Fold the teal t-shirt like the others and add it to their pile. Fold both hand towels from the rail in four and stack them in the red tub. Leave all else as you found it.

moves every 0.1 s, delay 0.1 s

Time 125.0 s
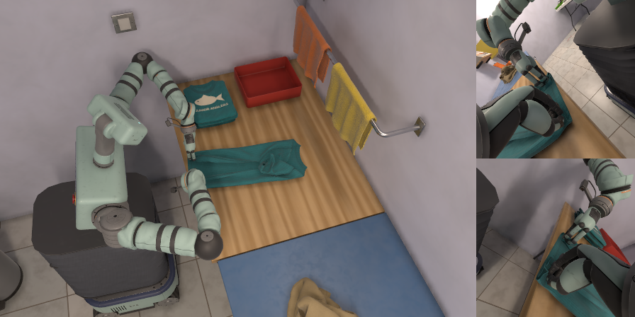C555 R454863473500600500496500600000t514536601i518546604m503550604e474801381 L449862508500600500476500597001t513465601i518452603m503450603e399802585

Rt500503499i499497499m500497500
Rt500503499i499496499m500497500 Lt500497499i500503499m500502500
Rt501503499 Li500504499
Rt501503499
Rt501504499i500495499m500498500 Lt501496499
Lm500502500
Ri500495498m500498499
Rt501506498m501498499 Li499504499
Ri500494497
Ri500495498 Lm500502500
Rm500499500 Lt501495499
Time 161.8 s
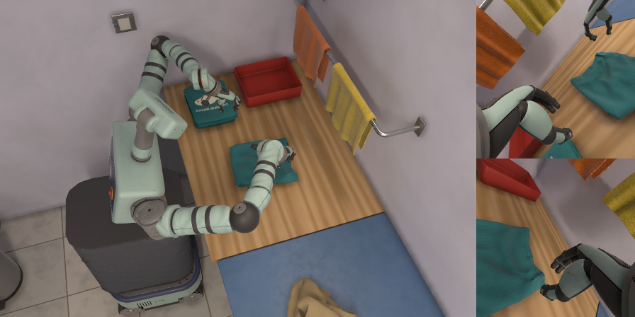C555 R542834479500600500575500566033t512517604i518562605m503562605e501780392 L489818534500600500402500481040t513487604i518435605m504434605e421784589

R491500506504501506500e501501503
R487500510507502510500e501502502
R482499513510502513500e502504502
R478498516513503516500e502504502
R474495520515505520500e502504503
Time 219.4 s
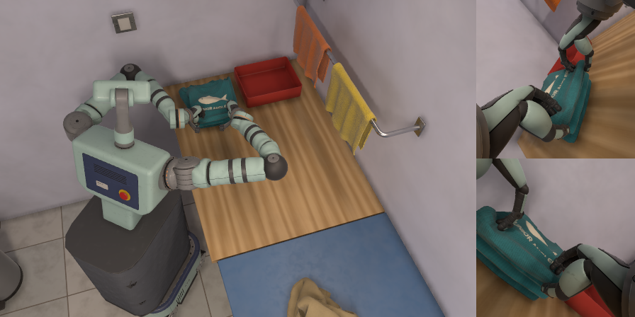C555 R490845552488591539483460590027t513520604i518558605m503559605e529798449 L458845543513597520461524411027t512480604i518441605m503441605e390800565

R499498498t500495500i500505500m500505500 L498498497t500505500i500493500m500495500
R499498498 L498498497i500498500m500498500
Li500499500e500506501
Li500501500m500499500
hold
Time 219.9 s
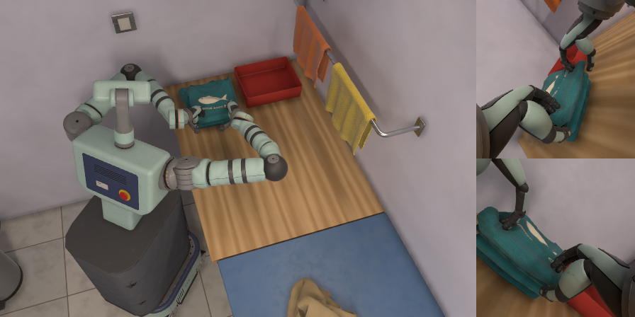C555 R491845552488591539483460590036t513515604i518563605m503564605e528798448 L458845542513597520461524411036t512485604i518435605m503436606e391800565

hold
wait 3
R500498497 L498499496500502500500
R501498494498500499500 L497499493500504500500
R502498493 L497498492500505500500
R502498494498500499500 L497498492500504500500
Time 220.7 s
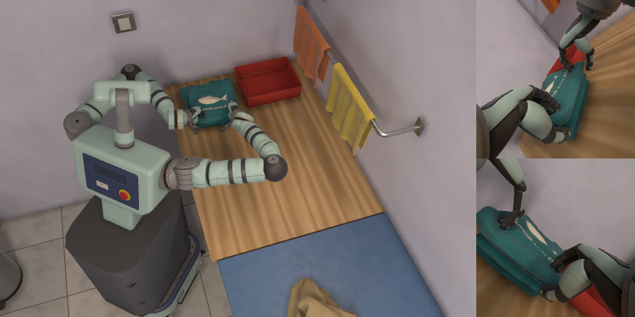C555 R491845551489592538483461590037t513515604i518564605m503564605e528797447 L458845541514597520459524412037t512485604i518436605m503436606e391801565

R502498494498500499500 L497499492500504500500
R502499494498500499500 L497499492500505500500
R502499494497500500500 L497498492500505500500
R502497494497500499500t500498500i500502500m500502500 L497497492500504500500t500502500i500499500m500499500
R502491497497500498500 L495492495498501499500
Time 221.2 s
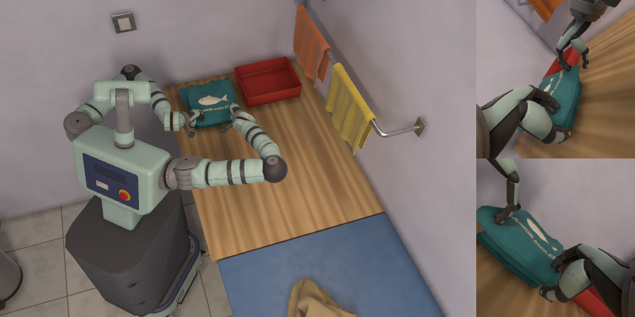C555 R493845547490594534482465592037t513515604i518564605m503564605e528794444 L457845537515597519451524416037t512485604i518436605m503436606e390802565

R502486501495500498500t500497500i500503500m500503500 L493486497496498498500t501503500i500498500m500498500
R503484503494499498500 L492484498495497498500i500498500m500498500
R504484503495499499500t500497500i500503500m500502500 L492484499495497498500t500502500i500498500m500498500
R504485504495500498500e499494509 L493486500495497498500t500502500i500498500m500498500e493496503
R504487505495500498500t500498500i500503500m500502500 L492488500496497499500t500502500i500498500m500498500e492498505
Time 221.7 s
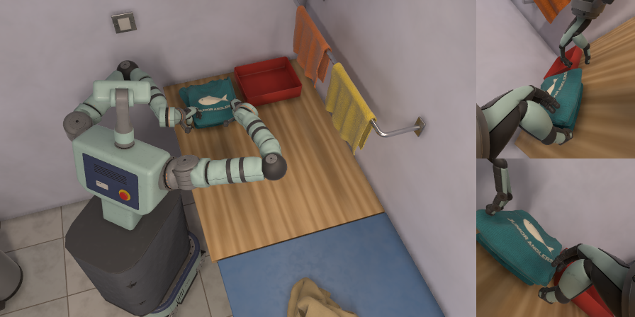C555 R496839547492596525481474594043t512512604i518567605m503567605e527792445 L454839535518598512453520414042t513488604i518434605m503433606e387796566

R505489506495499498500t500498500m500502500 L491489500495497499500t500503500i500497500m500497500
R505491506495499498500t500498500i500502500m500502500 L492491501495497498500
R505492509495499498500t500497500i500502500m500503500 L491493504497496499500t500503500i500497500m500497500
R504493514495498498500 L489494507498494501500e491486501
R503494520495498498500t500497500i500503500m500503500 L487494513498493502500t500503500i500497500m500497500
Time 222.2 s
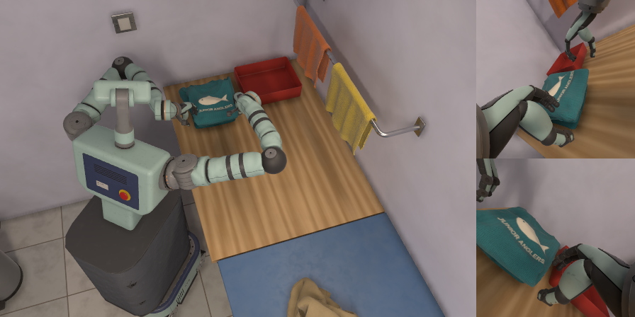C555 R499834551495599515478484596049t512509604i518570605m503570605e527790451 L450834536520598506459513410048t513491604i518430605m503430606e383793568

R503494526495498498500 L486494520498493502500
R502495532495498498500t500497500i500504500m500503500 L484496526498493502500t500504500i500496500m500497500
R501496536495498497500i500502500m500502500 L482496531499493502500t500502500i500498500
R501497540495498497500t500496500i500503500m500504500 L481497533499494502500t500504500i500496500m500496500e473512511
R501497539496498498500 L482497532499494502500
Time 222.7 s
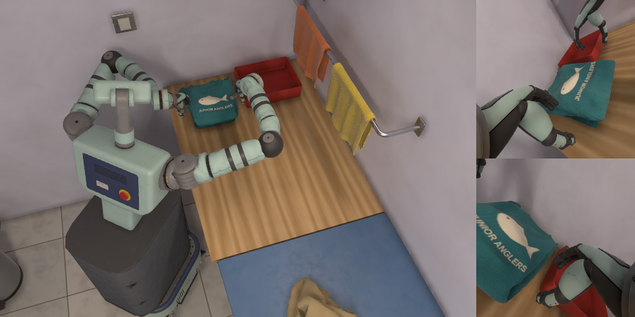C555 R502832566498600504474495596056t512505604i518574605m503574605e525791470 L442832549515599504472509405056t512495604i518426605m503426606e372789572

R500497523498499498500i500502500 L488498520499496501500
R499498506
hold
hold
hold
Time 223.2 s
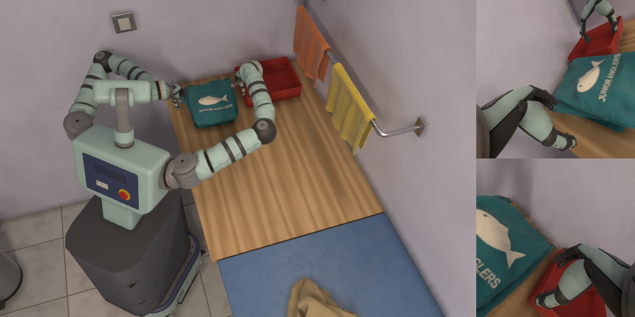C555 R502832577500600500472500596062t512502604i518576605m503577605e521792482 L438832558514599504477507403061t512497604i518423605m503423606e364791574

hold
R499499501 L499499501
L499499501
hold
hold
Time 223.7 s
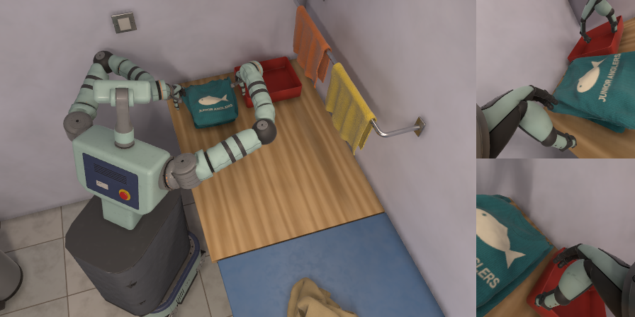C555 R502832577500600500472500596062t512502604i518576605m503577605e521792483 L438832558513599504477507403061t512497604i518423605m503423606e364792575

R496502511t501501500i500499500m500499500 L493504508500497501500t500498500i500503500m500502500
R492506522t501502500i500498500m500498500e488504525 L488509518499493502500t500495500
R490509525 L487510522498492501500t500497500i500502500
R491508522t500502500i500498500m500498500 L488510520498492501500t500495500i500505500m500505500
R493508518m500498500 L490509516499492502500m500505500
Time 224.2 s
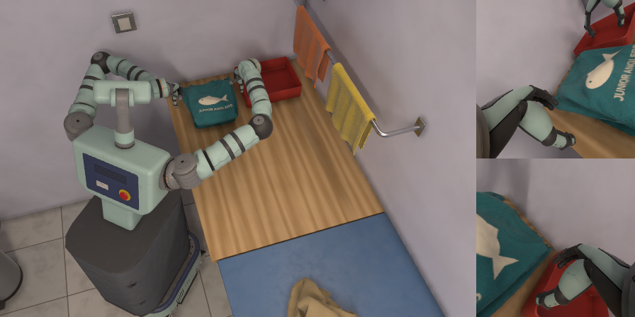C555 R500835585500600500472500596059t513504604i518575605m503575605e517793490 L434836565511599503485505401056t513494604i518426605m503425606e360794576

R494508515t500502500i500498500 L493509513500493502500t500496500i500505500m500505500
R495508511 L495509510500494501500t500496500i500502500m500501500
R496509509 L496509508499496501500t500490499i499506499m500503499
R497509508m500499500 L496509508t500497500i500502500m500502500e497515502
R496510506 L496510507500499500500t500492499i500506499m500505499e496518502
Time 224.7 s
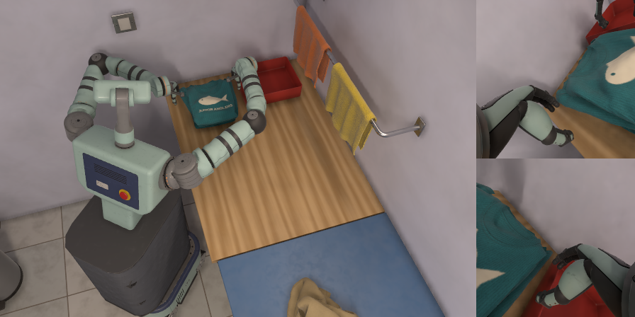C555 R498840594500600500472500596055t513505604i518573605m503573605e513797498 L431842572508600502496502400045t513489604i518432605m503430605e358797577

R496511504500500500500 L497509505t500504500i500498500m500501500
R497511503t500501500m500499500 L499509503i500499500
R497511502 L500509503t500505501
R497511501 L500508502
R496506499 L502505501
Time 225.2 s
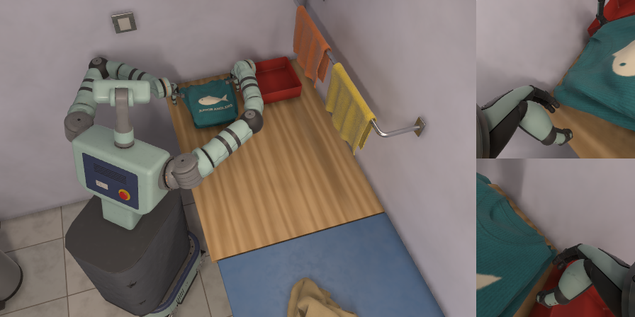C555 R496847597500600500472500596054t513506604i518572605m503572605e510801502 L430848576508600502497502400043t513488604i518433605m503433605e356803577

R495500498 L504500500
R495497497 L505498500
R494497497 L505498500
R494498497 L504498501
R494498497 L504497501
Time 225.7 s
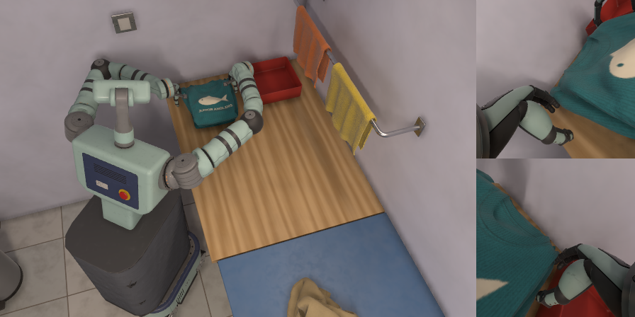C555 R494849596500600500472500596054t513506604i518572605m503572605e511801501 L432849577508600502497502400044t513489605i518433605m503433605e358805577

R494498497 L505498500
R494498497 L505498500
R494498497 L505498501
R494497498 L504498501
R494497498 L504498501
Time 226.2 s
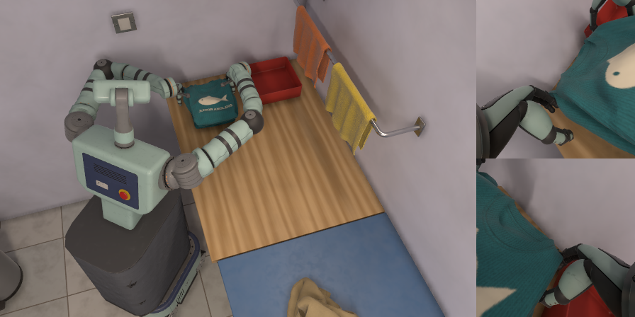C555 R491849595500600500472500596053t513507604i518572605m503572605e511801501 L435849578508600502497502400044t513489605i518433605m503433605e360805577

R493498497 L504498500i500499500
L503498499
Ri501500501 Li502497501
Ri502500501
Li503497501
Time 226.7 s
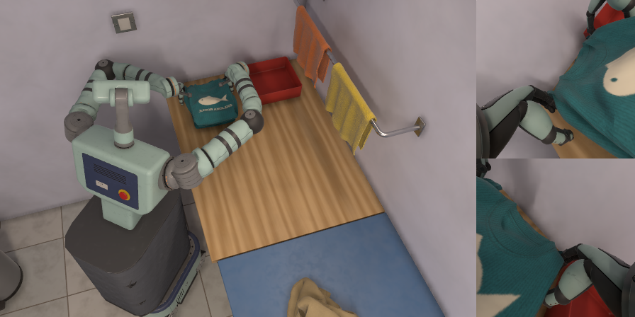C555 R490848595500600500472500596053t512507604i516572605m503572605e511800501 L437849578508600502498503400043t513489605i516434605m503433605e362805577

Ri503500500
Li504496500
L501500500
Ri503500500 Li504495500
Rt501500501
Ri504500501 Li504494501
hold
Li504493501
Rt501501500i501498500m500499500 Li505493500
Rt501509499i500493499m500496499
Rt501517498i500488499m500494499 Li505493500
Rt502521497i501485498m500492499 Li505493500
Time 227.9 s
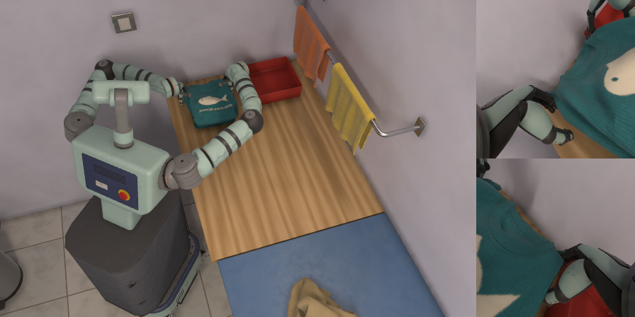C555 R490848595500600501472499596051t512508605i517571605m503571605e511800501 L437849578508600503498503400043t513489605i517434605m503433605e362805577

Rt502519496i501483498m500491499 Li504493500
Ri501485498m500491499
Rt500504499i501492499m500493500
Rt500498501i501497500
Rt500495502i501501501m500498501 Li504495501
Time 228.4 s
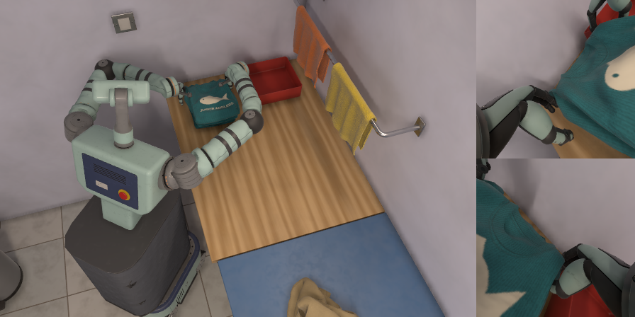C555 R490848595500600500472500596014t513530601i516553603m503559604e511800501 L437849578508600503498503400045t513489605i518431605m503433605e362805577

Rt500495502 Li504496501
Rm500499501
Rt500497501i501501501 Li503496500
Li503497500
Rt500498501m500499500
Rt500497501i501503501 L501500499t500502500i503495500m500497500
R500501499t500492501i501509502m500506501 L499499499i503494500
R502501500t500495500i501507501m500504500 L498499498t500503500i503494500
R502501500t500489500i501513501m500510500 L497499498
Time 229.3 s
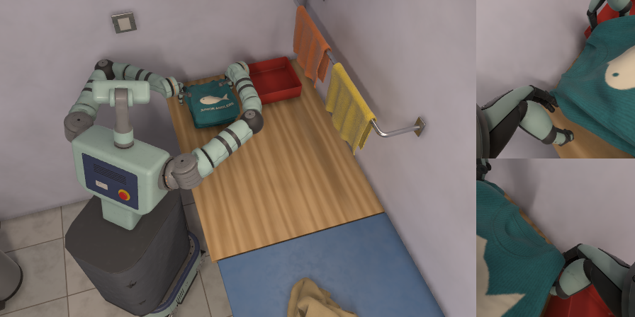C555 R490848595500600500472500596020t512523604i517553604m503557605e511800501 L437848578508600503498503400047t513490605i519430606m503431605e362805577

R502500500t500497500i501506501m500502500 L496499498i502494499m500498500
R503499500t501493500i501511500m500506500 L495498498i501495499
R503498500t501498500i501506500m500502500 L495498498t500502499i499496499
R502497500t500493500i500509500m500508500 L495498498i498500500
R502497499t500497500i500501500m500503500 L495498498i497503500m500499500
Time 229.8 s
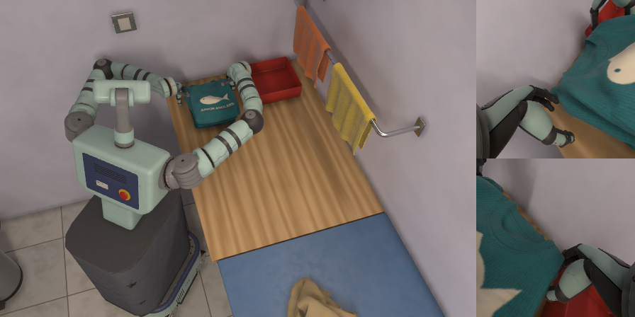C555 R492848596500600500472500596040t513514604i518567605m503565605e511801501 L435848577508600502497503400054t513492605i521424605m503428605e360804577

R502498499t500493500i500505500m500507500 L495498497t500501500
R502498500t500491500i500507500m500508500 L496498498
R501498500m500508500
Rt500494500
hold
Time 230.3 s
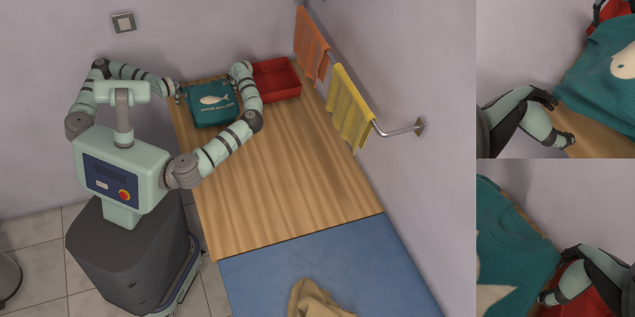C555 R493848596500600500472500596059t512504604i518576605m503575605e511801501 L433848577508600502497503400054t512494604i518426605m503428605e358804577

L499499498
hold
hold
hold
R499499497
L500498498
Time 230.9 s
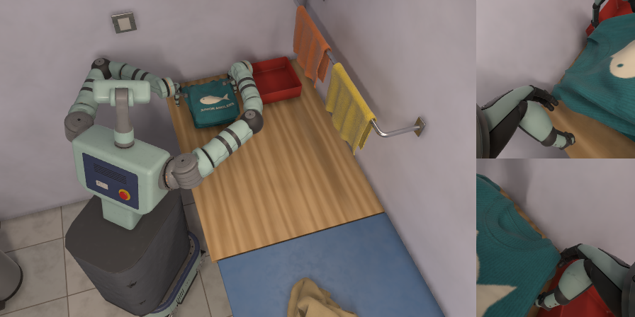C555 R493848596500600500472500596064t512501604i518577605m503577605e511801501 L433848577508600502497502400054t512494604i518426605m503428605e358804577

hold
L499498499
R499498499
Rt500501500 Li500501500
R499496498501501500500 L500497496501501500500
R499495498502502500500i500499500m500499500 L501495493502501500500
R500493497502503501500 L502492492503502499500
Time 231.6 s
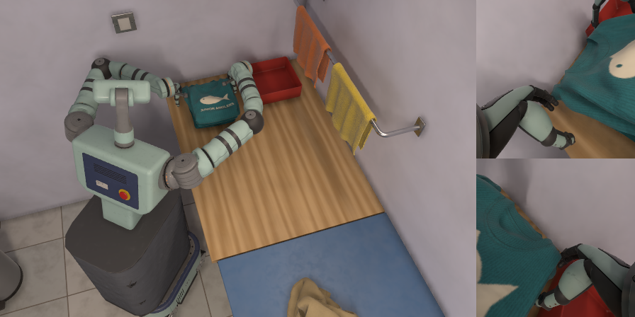C555 R493848596500600500472500596063t512502604i518577605m503577605e511801500 L433848576508600503497503400054t512494604i518427605m503428605e359803577

R500491496502503501500t500501500 L502491492503502499500
R499489496502503500500m500499500 L501490493502502500500
R500488495502503500500t500502500i500499500m500499500 L501488494502502500500t500499500i500501500e505498499
R500486495503503500500e503492495 L501486496502501500500
R500485495503503501500i500498500m500499500e502491495 L501485496502501500500m500501500
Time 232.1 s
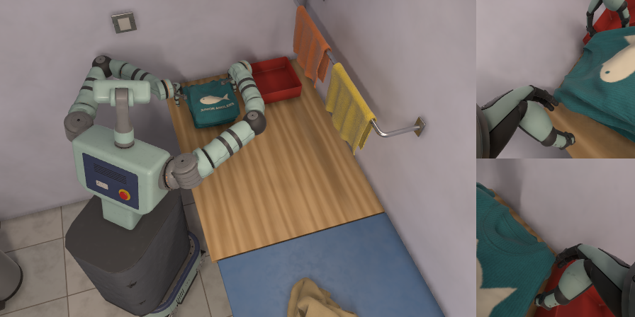C555 R494843594499600504478496597061t513503604i518576605m503576605e513798497 L434843573509599507493508401054t512494604i518427605m503428605e361800576

R501484494502503501500m500499500 L501483496503502500500
R500482493502502500500t500501500m500498500 L501483497503502500500
R500482493502502500500m500499500 L501483498502502500500
R501481494502503501500t500502500i500499500m500499500 L501481498502502500500
R501480493502503501500m500499500 L500480498502502499500
